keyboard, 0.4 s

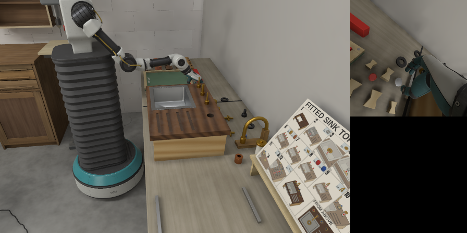R 132 712 1465, -1 100 0, 99 1 13, 40, tips 15 19 124, 24 74 125, 7 75 125, -10 41 66, -21 39 59. Base. Camera 786, 0 54 84, 100 -1 0

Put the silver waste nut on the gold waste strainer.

> f2 x1
